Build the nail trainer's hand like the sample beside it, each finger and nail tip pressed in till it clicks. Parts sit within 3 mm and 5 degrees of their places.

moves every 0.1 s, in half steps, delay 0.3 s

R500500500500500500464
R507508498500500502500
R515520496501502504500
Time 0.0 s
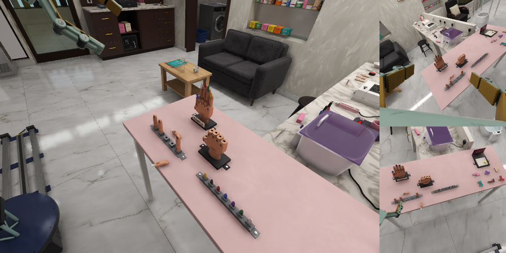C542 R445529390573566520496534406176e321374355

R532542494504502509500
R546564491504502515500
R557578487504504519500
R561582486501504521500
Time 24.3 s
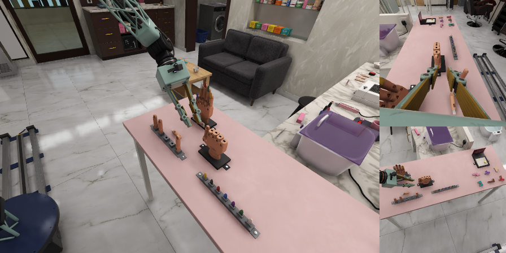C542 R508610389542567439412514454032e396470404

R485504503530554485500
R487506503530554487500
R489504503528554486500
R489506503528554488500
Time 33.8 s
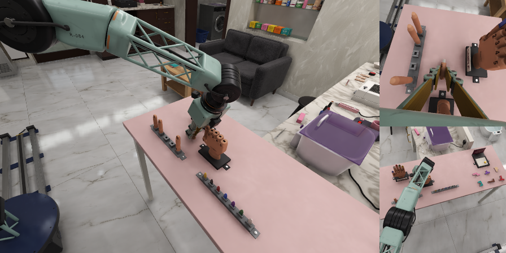C542 R509632392475591534580499560018e419513352

R509444488491490469500
R510444486490490467500
R513444482487488462500
R518444478484484455500
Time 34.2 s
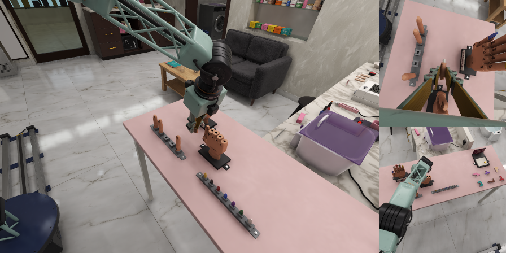C542 R510619390489594532576487564018e415486353

R519442474481482452500
R522446470477482451500
R524448469475482451500
R525454467473484452500
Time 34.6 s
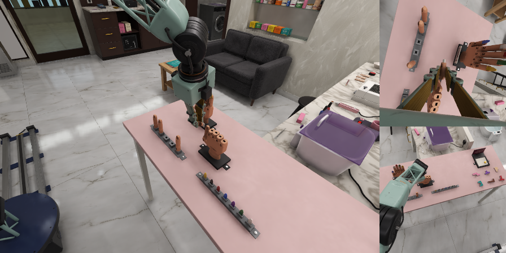C542 R513608387515596525563471572018e405458354

R525458467472486454500
R530462462470484454500
R534466455467484451500
R536472439465486448500
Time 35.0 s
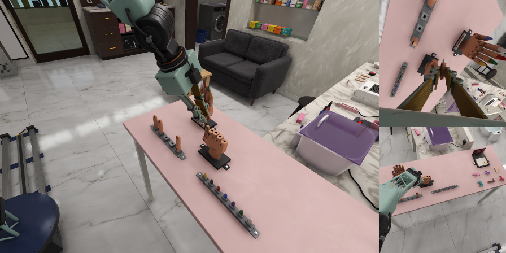C542 R518596379547587514539465585018e396439356

R544478437463490448500
R542504444464492454500
R536534455468494463500
R523548473476498473500
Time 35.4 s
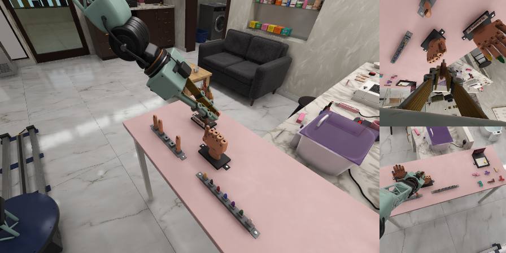C542 R524589372571571505520474595018e393436357

R511550488484500482500
R502538499492500490500
R502526500
R502514500
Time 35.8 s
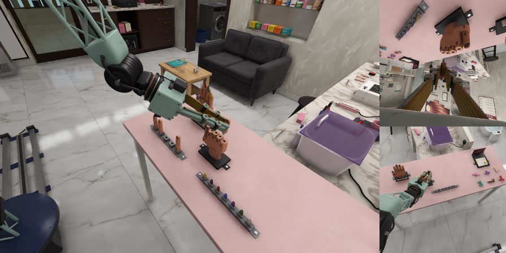C542 R532591361588548496507494600018e401449356

hold
R500502500500500502500
hold
hold
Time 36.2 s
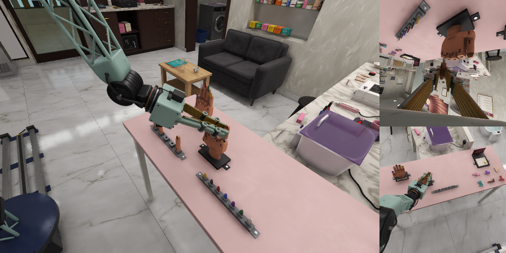C542 R532597360591541494507499600018e404456358

hold
R502504500
R500506500
R500508500
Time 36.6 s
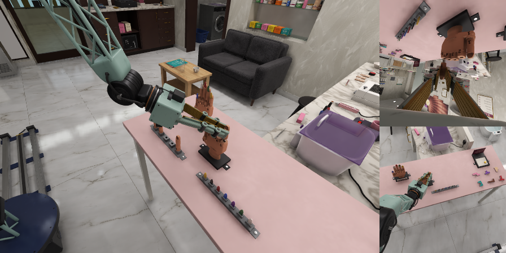C542 R532598360590542494507499600018e404456358

R500510500498498500500
R500512500
R500514500
R500510500
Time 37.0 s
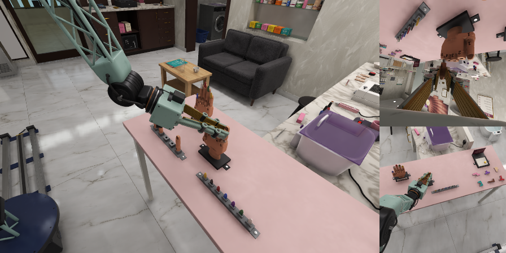C542 R532599360590542494507499600018e404457358

R500512500
R500510500
R500512500
R500516500
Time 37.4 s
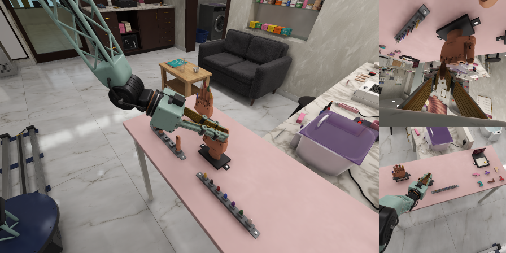C542 R532602360590542494506500600018e405459358

R500520500
R502502500500500500500
R500502500500500502500
hold
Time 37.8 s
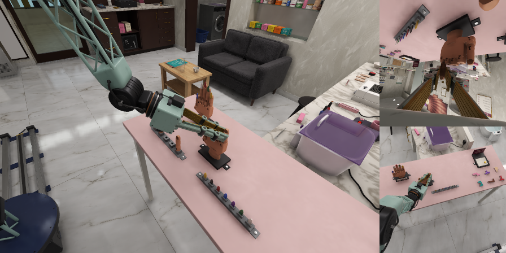C542 R532602360591541494506500600018e406460358

hold
hold
hold
R500502500501500502500
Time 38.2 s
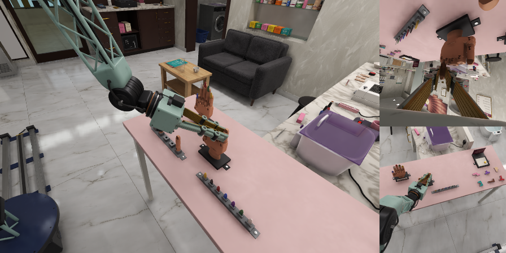C542 R532602360591541494506500600018e406460358

hold
R500504500
R500508500
R500512500
R500516500
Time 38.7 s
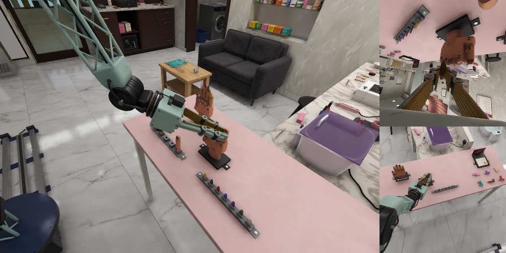C542 R532602360591542494506499600018e406460358

R500522500
R500526500
R500530500
R500534500
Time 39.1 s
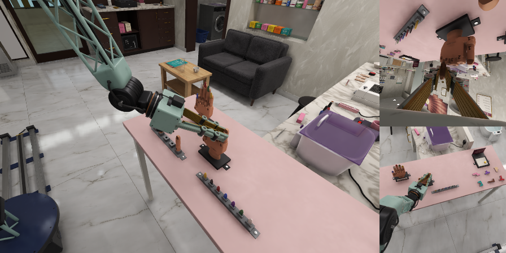C542 R532602360591540494506499600018e406461358

R500538500
R502504500500500502500
hold
hold
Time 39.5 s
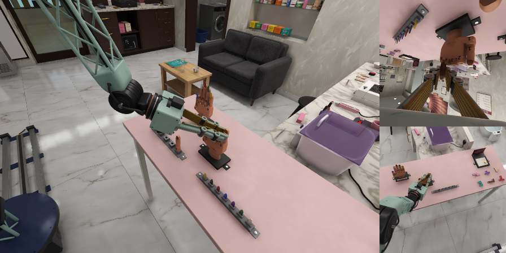C542 R533602360592538495506499600018e407462358

hold
hold
hold
R500500500500500500500
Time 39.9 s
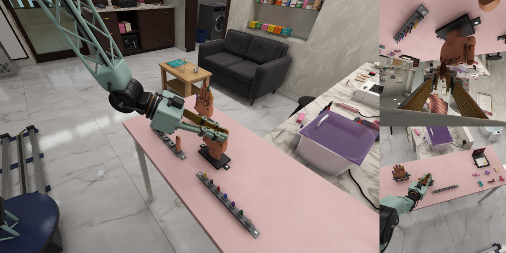C542 R533602360592540494507499600018e406462358

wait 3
R500500500500500500510
R500500500500500500508
hold
hold
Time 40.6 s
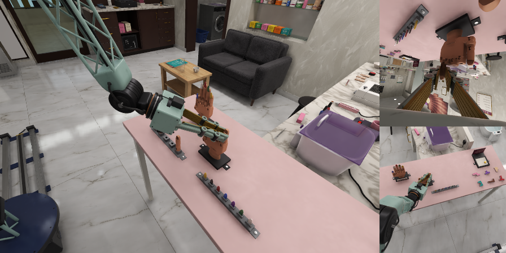C542 R533602360592539494507499600018e406461358

R498500500
R487496501
R475492502502502499500
R469492499516512500500
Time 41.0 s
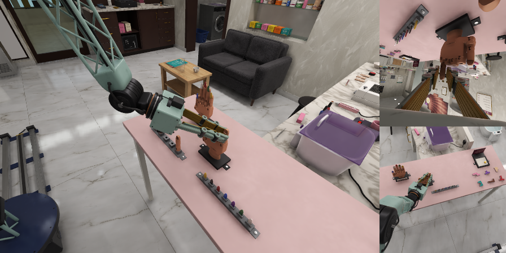C542 R533602360592539494507499600027e406461358

R475496494533524500491
R480504489543532500500
R483510486548538499500
R485514484548540495500
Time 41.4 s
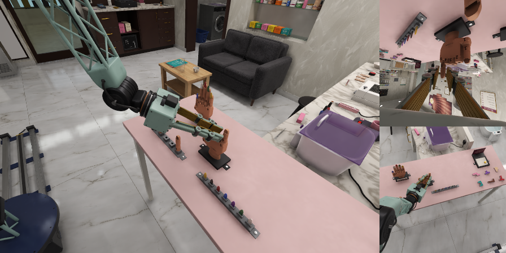C542 R527601360591540492513490599027e405459359

R489514487549540493500
R493516486547540493500
R493514486547540491500
R493512488548540489500
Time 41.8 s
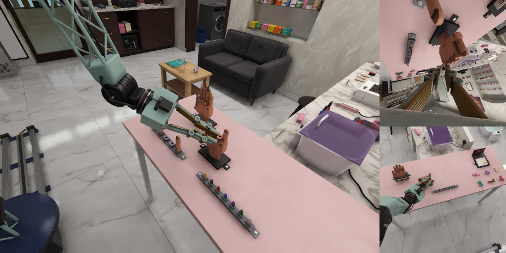C542 R524603357589542484534460585018e404458363

R495512488546542489500
R497514489546542487500
R497514489547540485500
R495512486545540484500
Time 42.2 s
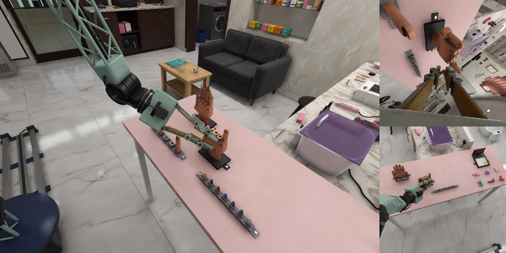C542 R522606354586544473552427545018e404460367

R495512488543540484500
R496512491544540482500
R498512489544542480500
R498512489544542480500
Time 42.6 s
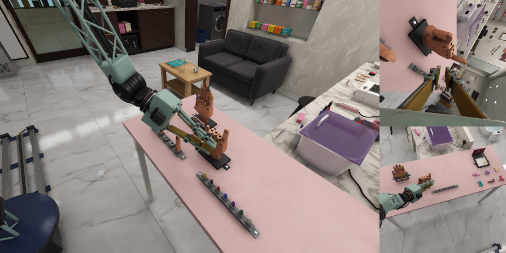C542 R521609351581546463549413500018e405462370

R498512489542540479500
R497512489543540477500
R497514489543540477500
R497514489541542477500
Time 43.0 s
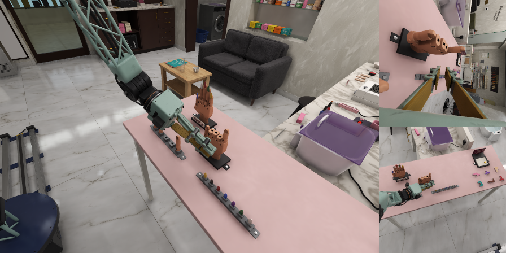C542 R521612349575548455529414457018e405465374

R498512489539542476500
R498514489539542476500
R499514487539540475500
R497516487539540475500
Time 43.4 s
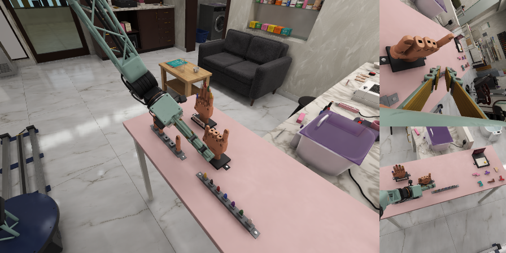C542 R520615346569551448496431428018e406468375

R497516487539542475500
R499516487537544474500
R499518487535542474500
R499520485533540473500
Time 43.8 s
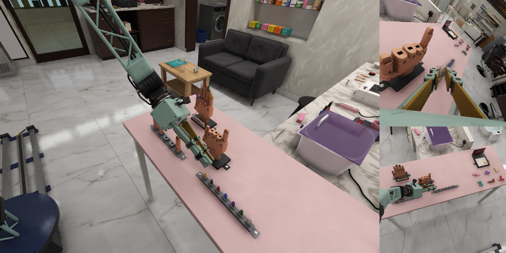C542 R520617344563554444465456418018e407471376

R501520486531538475500
R505522489523528483500
R505522489513516491500
R504516491
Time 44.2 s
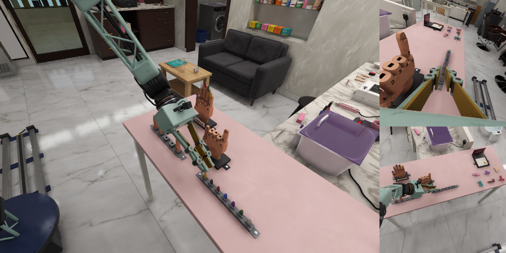C542 R520622341555558440430492429018e408475375

R503510495500500500482
R502504499500498500500
hold
hold
